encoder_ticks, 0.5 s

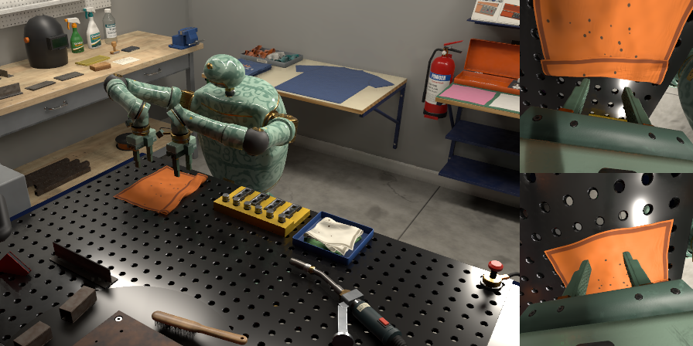R joints 133 40 -104 112 -103 104 -54, 485 -162 92, 0 -1 -100, -100 0 0, 54. L joints 120 18 -85 101 145 -119 35, 476 29 107, 0 0 -100, -100 1 0, 54. Torso joints 175. Base. Camera 1786 1235 1026, -74 -49 -47, -56 83 1
3566,2501,867,3326,878,3236,1438,54,3416,2251,1083,3196,3698,693,2441,54,175,0,0,2048

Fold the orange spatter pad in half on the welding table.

3523,2507,855,3350,846,3192,1477,54,3364,2170,1075,3152,3618,724,2452,54,169,0,0,2048
